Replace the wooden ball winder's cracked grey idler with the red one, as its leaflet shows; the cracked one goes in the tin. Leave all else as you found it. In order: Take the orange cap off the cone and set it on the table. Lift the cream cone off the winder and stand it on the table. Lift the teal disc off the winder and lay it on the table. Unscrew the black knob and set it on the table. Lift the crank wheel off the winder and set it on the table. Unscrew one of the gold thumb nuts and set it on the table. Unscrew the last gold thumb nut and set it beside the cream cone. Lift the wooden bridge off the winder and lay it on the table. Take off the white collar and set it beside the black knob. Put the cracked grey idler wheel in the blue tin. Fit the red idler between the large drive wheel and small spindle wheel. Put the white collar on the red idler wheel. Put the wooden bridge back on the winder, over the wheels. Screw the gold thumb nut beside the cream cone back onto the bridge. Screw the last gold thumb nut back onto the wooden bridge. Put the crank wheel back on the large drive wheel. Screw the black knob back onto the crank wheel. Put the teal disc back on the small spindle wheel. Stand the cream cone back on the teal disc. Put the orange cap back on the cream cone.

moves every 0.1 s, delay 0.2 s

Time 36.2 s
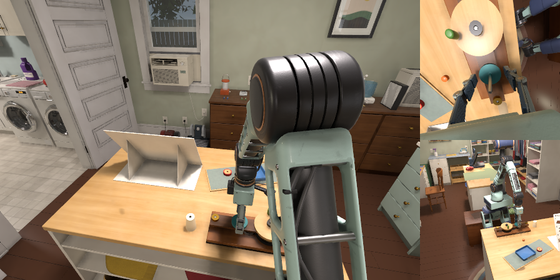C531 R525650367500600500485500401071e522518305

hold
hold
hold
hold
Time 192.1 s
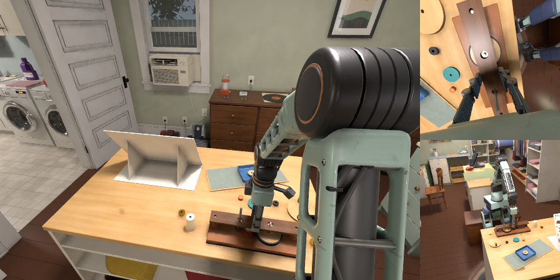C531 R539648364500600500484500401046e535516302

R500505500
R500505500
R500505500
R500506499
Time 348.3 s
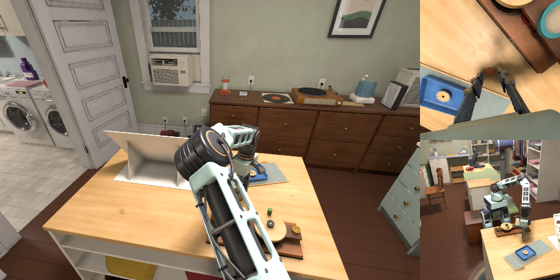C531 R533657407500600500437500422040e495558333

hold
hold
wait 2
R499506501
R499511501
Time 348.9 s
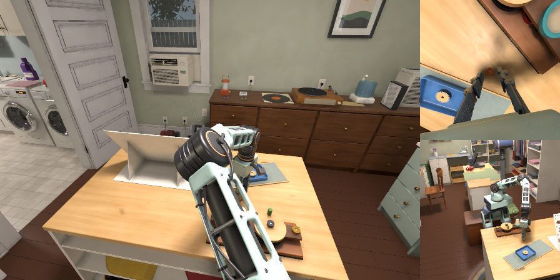C531 R533657407500600500437500422040e495558334

R500513501
R500512501
R500510500
R500506500
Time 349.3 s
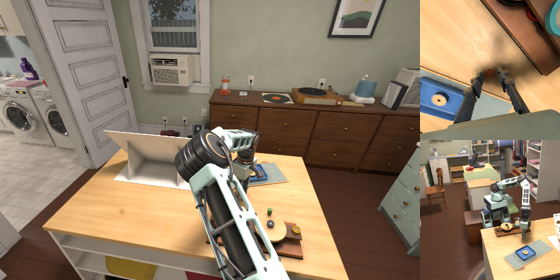C531 R532662408500600500437500422040e495560335

R501503500
R500502500
R500501500
hold
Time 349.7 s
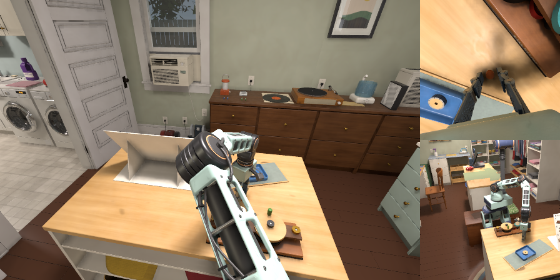C531 R533664408500600500437500422040e495562335

R500500500500500500472
hold
hold
hold
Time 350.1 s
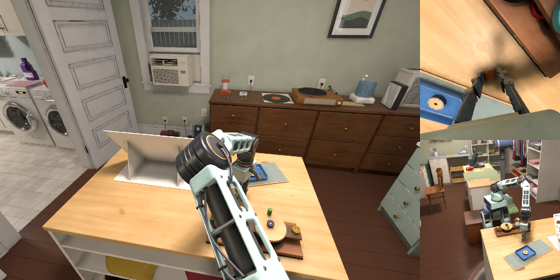C531 R532664408500600500437500422032e495562335

hold
hold
hold
hold
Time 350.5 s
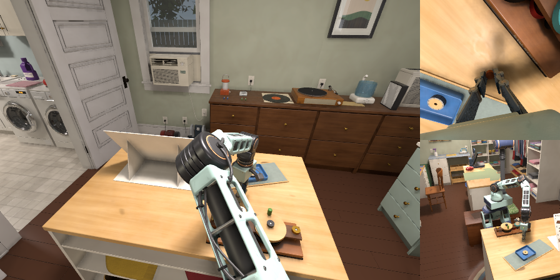C531 R532664408500600500437500422021e495562335

R500496500
R500490499
R499476491500497500500
R497464483500494500500
R494456475500491500500
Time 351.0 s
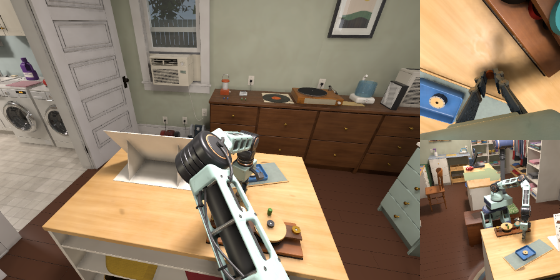C531 R532662407500600500437500422021e495561335

R493455468499488500500e490464469
R493455465499487500500
R493456464499487500500
R493457463498486500500
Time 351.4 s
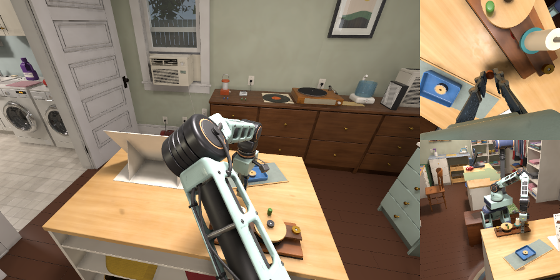C531 R531645397500600501448501415021e492545323

R493458462498485500500
R493459461499485500500
R493464462499486500500e507471455
R494478470498489499500e506481467
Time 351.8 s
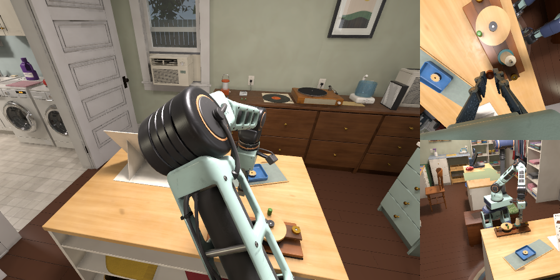C531 R528626381500600501467501406021e492528305

R496492480498493499500e505490481
R498502491e501497493
R500506497499499500500e499501501
R500506500e499502503
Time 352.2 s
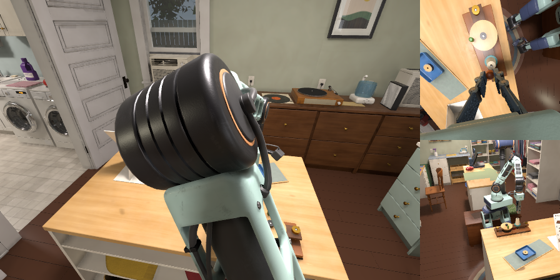C531 R525615368500600501483501401021e495519289

R500504501e499501501
Re499500500
hold
hold
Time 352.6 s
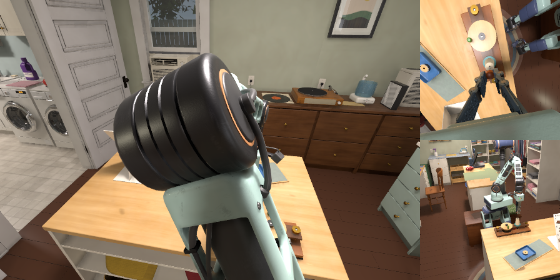C531 R525618367500600500484500401021e495519290

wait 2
R500506500
R500513500
R501520500
R501524500
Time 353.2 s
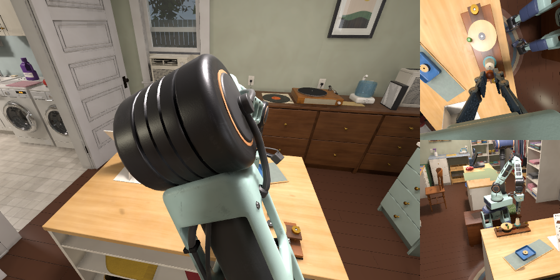C531 R525619367500600500484500401021e495519290

R500522500
R500517501501500500500
R500511500
R500507499
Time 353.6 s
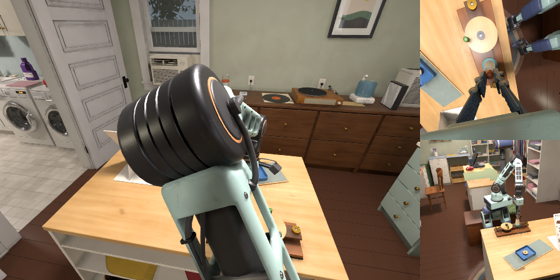C531 R525628367500600499484499401021e493522294

hold
hold
hold
R500503500
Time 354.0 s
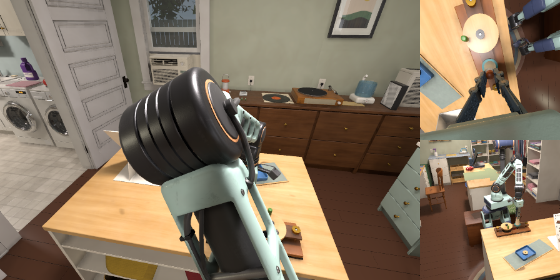C531 R525632367500600500484500401021e493523295

R500505500
R500506500
R500508500
R500508501
R500509501
